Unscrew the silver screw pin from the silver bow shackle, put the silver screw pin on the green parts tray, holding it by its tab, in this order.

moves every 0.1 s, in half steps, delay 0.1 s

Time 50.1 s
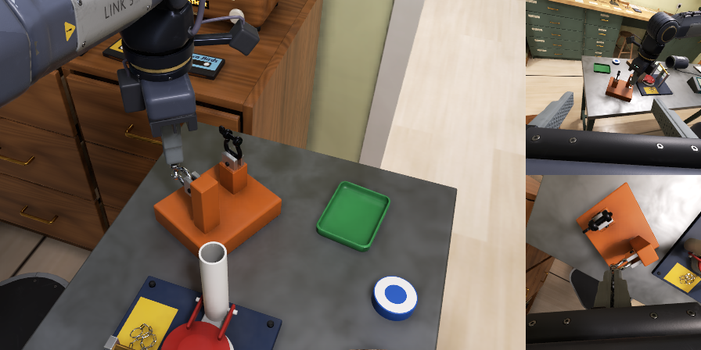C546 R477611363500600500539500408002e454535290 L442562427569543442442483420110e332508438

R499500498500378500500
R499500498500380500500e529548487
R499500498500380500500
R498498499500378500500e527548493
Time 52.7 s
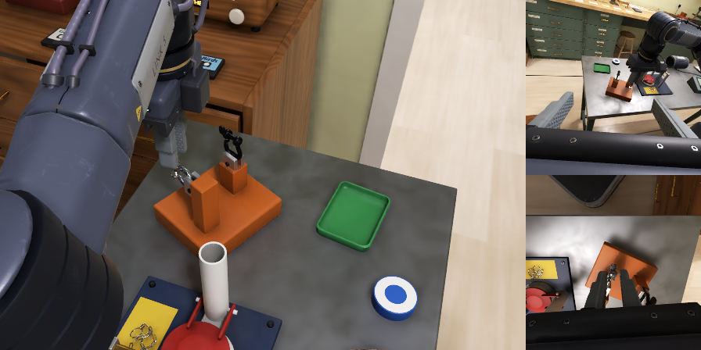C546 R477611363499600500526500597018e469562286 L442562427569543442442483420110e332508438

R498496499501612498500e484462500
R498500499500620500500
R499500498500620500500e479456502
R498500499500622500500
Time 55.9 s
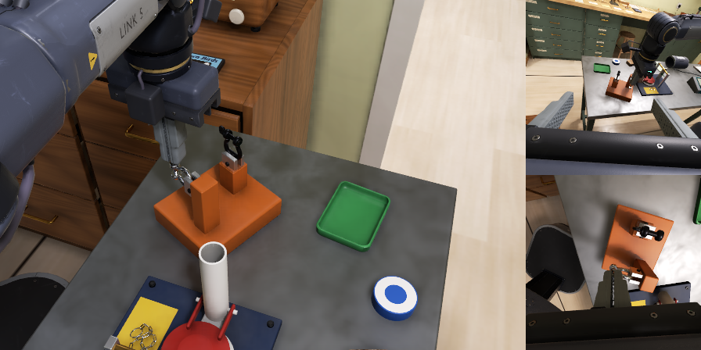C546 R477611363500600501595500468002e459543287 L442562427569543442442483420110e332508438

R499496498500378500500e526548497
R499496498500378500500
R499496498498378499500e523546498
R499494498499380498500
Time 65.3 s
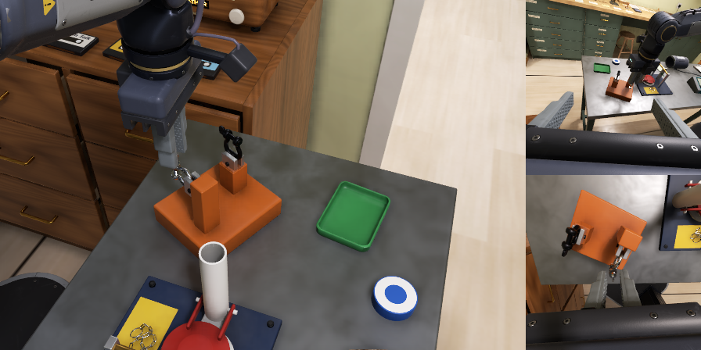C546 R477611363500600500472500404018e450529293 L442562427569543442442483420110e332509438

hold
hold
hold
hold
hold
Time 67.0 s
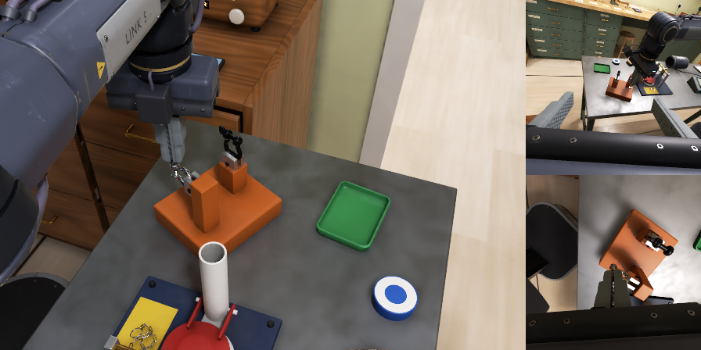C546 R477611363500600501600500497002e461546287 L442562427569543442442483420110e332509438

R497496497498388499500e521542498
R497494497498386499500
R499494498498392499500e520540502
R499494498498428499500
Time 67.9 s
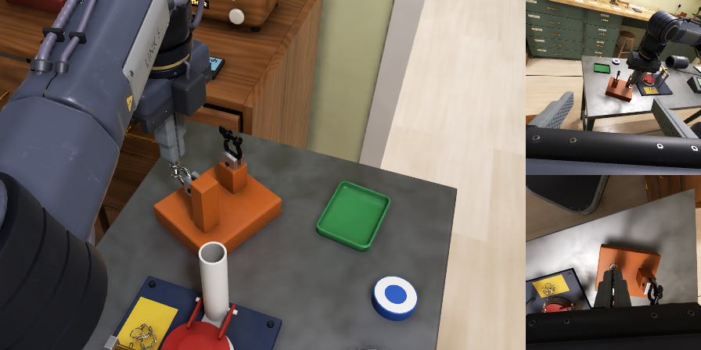C546 R477610363500600500552500585002e467559286 L442562427569543442442483420110e332508438

R499490498
R498488499
R498488499
R498486499
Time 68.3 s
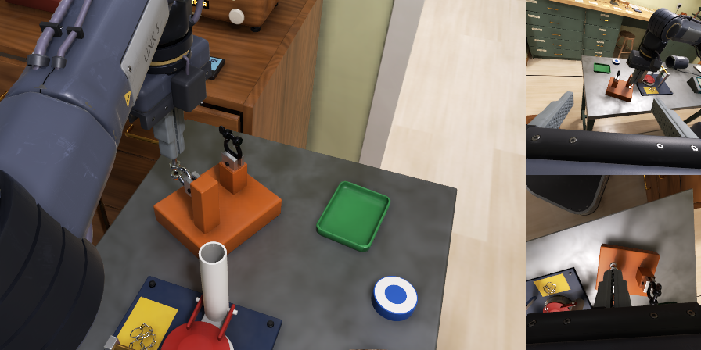C546 R477609363500600500552500585002e467558286 L442562427569543442442483420110e332509438

R498486499
R498486499
R498488499
R498488499
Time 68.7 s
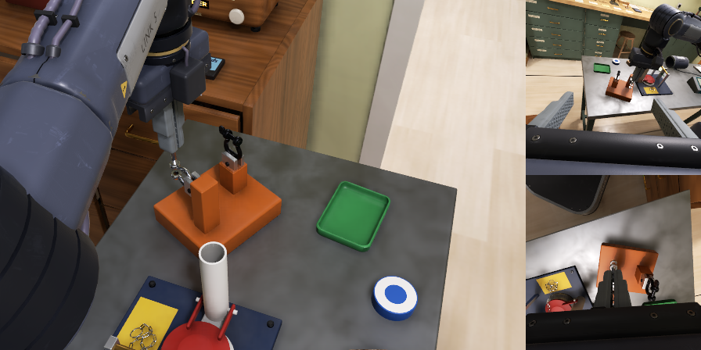C546 R477606363500600500552500585002e466557286 L442562427569543442442483420110e332509438

R498488499
R498490499
hold
hold
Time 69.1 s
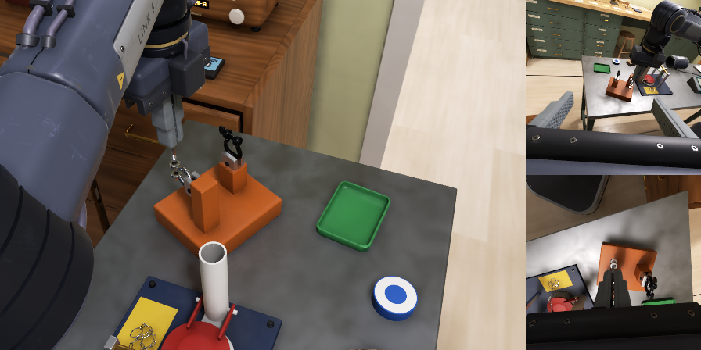C546 R477604363500600500552500585002e466555286 L442562427569543442442483420110e332509438

R502484501507524498500
R505470504516550496500e477482477
R513458504524574494500e466478465
R524456505532592497500e457474461
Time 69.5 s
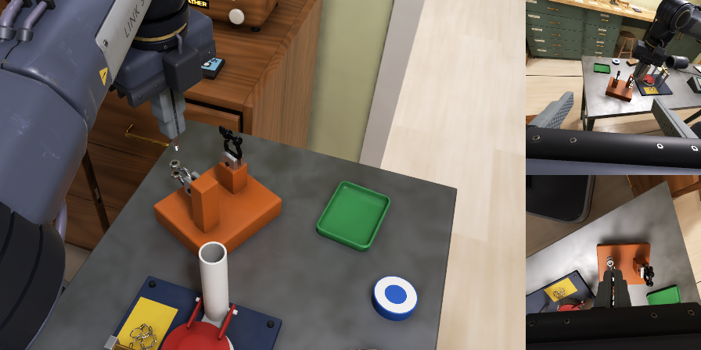C546 R478600364503600508572492569002e463553284 L442562427569543442442483420110e332508438

R534460503537600502500e454478458
R541468501539600509500e459486461
R551476502543602516500e464494465
R556484501544598521500e469496470
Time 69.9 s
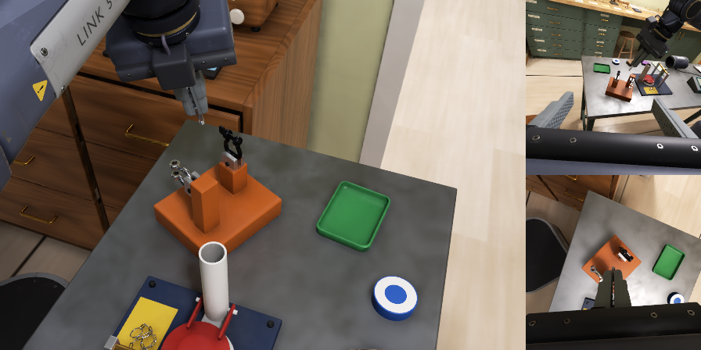C546 R486592364514595528599486499002e454548276 L442562427569543442442483420110e332509438

R563490499545598525500e475500476
R565496498544596529500e483504481
R565506498544592535500
R565512498547590540500
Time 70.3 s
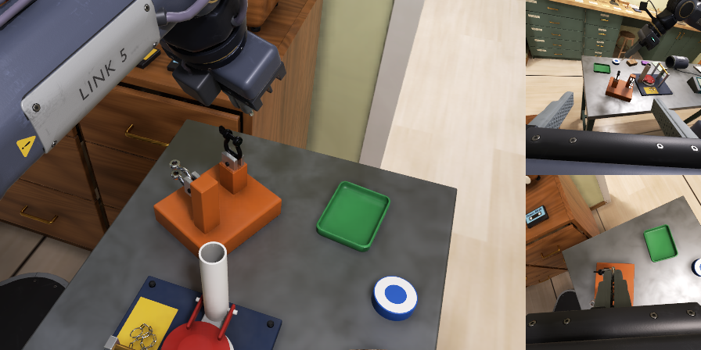C546 R500591364522586545572517433002e449548271 L442562427569543442442483420110e332509438

R565518498548588545500
R564522495547586548500e507512498
R561528497544584552500e514516502
R557534497542580556500
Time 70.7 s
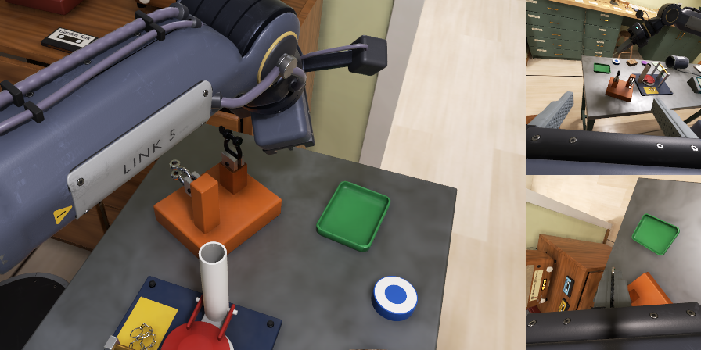C546 R515596363528577557506558419002e449550269 L442562427569543442442483420110e332508438

R551540498544580558500
R547546497543580560500
R542552497542578564500e521520508
R536558498544576566500
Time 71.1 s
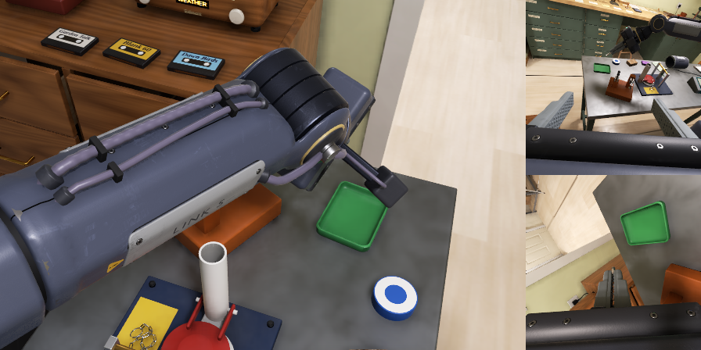C546 R527605363532571563437566458002e452552271 L442562427569543442442483420110e332509438

R528564497541576568500
R521568498539574569500
R515564498533564561500
R509558498528552549500
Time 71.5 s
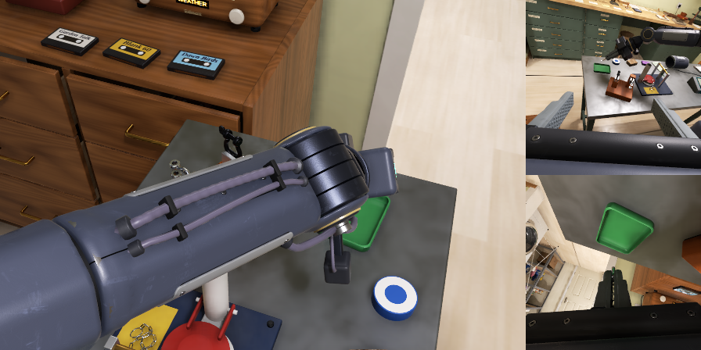C546 R533620362532567567406527518002e457556274 L442562427569543442442483420110e332509438

R502542499519538535500e511514505
R498530499513526527500e508512502
R496514501506514514500e505504504
hold
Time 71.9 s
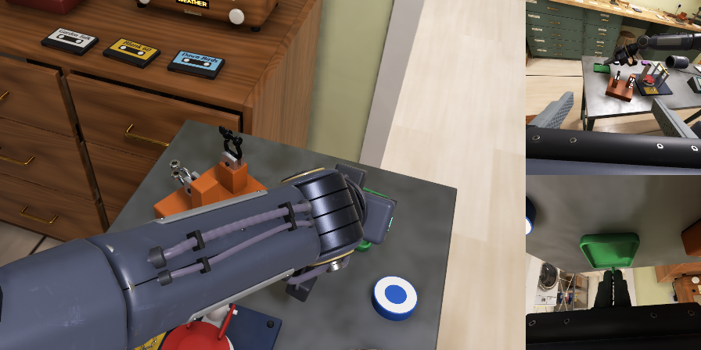C546 R534629362533566567410500544002e460560275 L442562427569543442442483420110e332509438

hold
hold
R498500499
R498504499
R500508500
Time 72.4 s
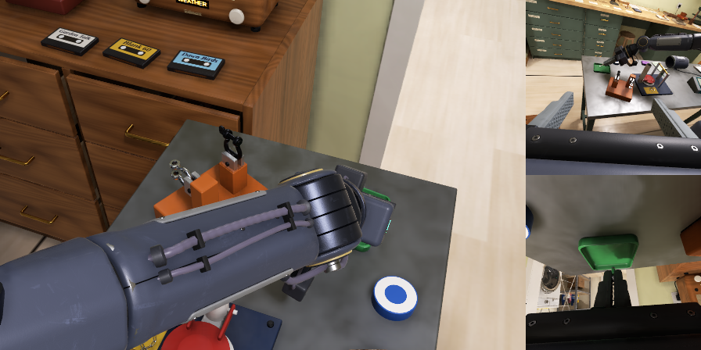C546 R534629362533567567411500545002e460560275 L442562427569543442442483420110e332508438

R500508500
R498508501
R496508501
R498508501
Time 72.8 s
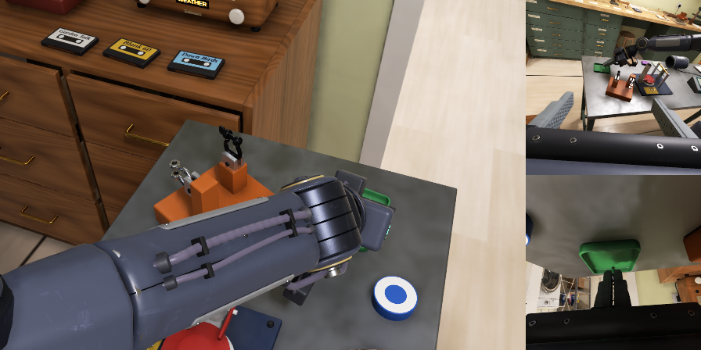C546 R534631362533567567411500545002e461561275 L442562427569543442442483420110e332508438

R498506499
hold
R498500499
R498502499
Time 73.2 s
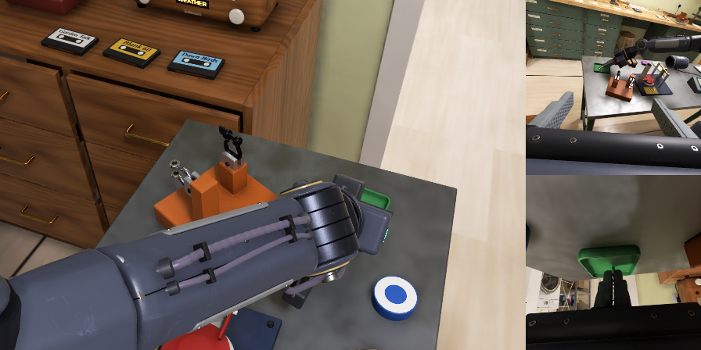C546 R534633362533567567411500545002e461562275 L442562427569543442442483420110e332508438

hold
R498502499
R498498499
hold
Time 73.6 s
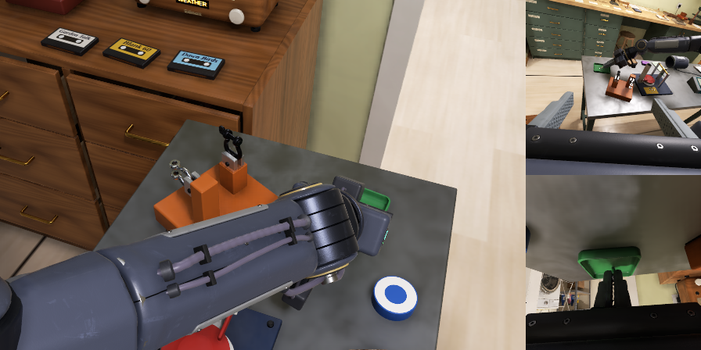C546 R534633362533566567410500545002e461562275 L442562427569543442442483420110e332508438

hold
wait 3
R498498501500500500528
hold
hold
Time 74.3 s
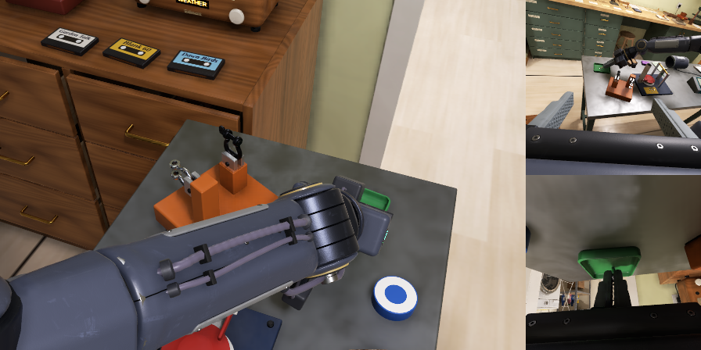C546 R534633362533567567411499545002e461562275 L442562427569543442442483420110e332508438

R498498499
hold
hold
R498490499
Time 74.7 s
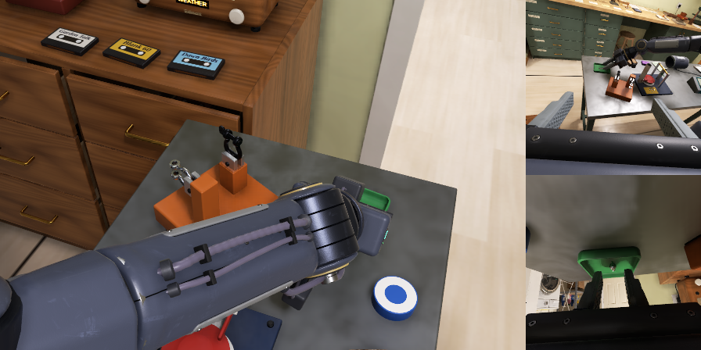C546 R534633362533567567410499545030e461562275 L442562427569543442442483420110e332508438

R495474495
R493454490
R490436485
R490422485
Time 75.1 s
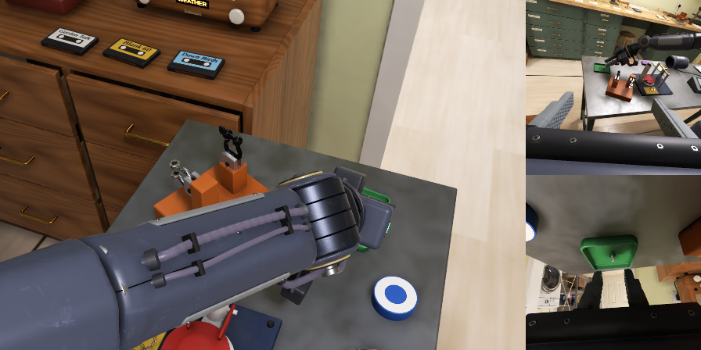C546 R533626361533567567411500545030e459559275 L442562427569543442442483420110e332508438

R490420483e469460491
R490428485e471466492
R491440487e476472495
R492450492e482478499
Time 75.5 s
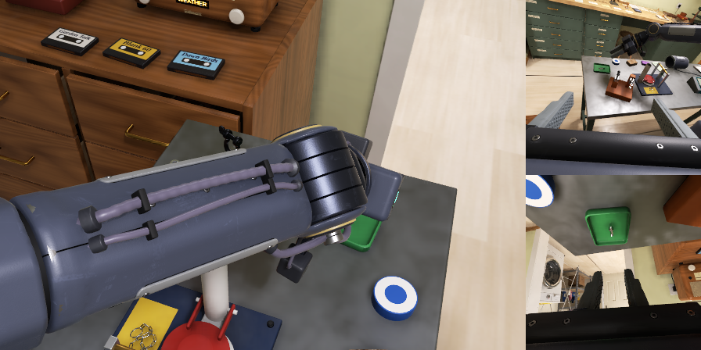C546 R531610357533567567411500545030e452549273 L442562427569543442442483420110e332508438

R494464492
R495478495
R498488499
hold
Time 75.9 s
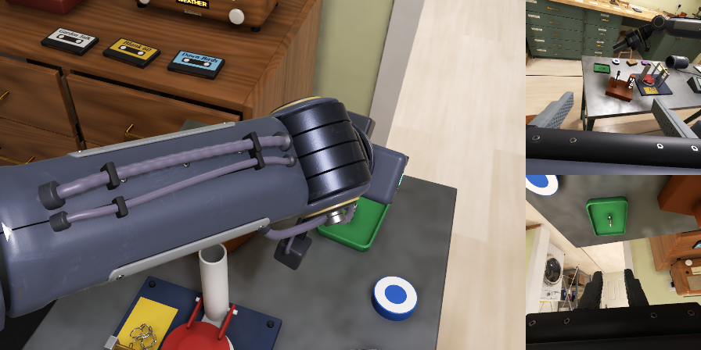C546 R530604355533567567411499545030e449546273 L442562427569543442442483420110e332508438

hold
hold
hold
hold
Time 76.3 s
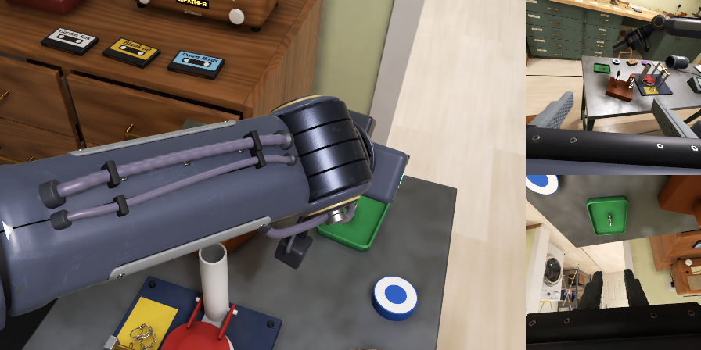C546 R531604356533567567410499545030e449545273 L442562427569543442442483420110e332508438

hold
hold
hold
hold
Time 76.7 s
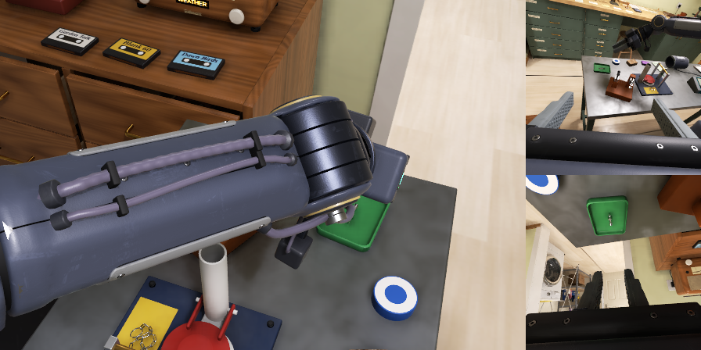C546 R531604356533567567410499545030e449545273 L442562427569543442442483420110e332508438

done
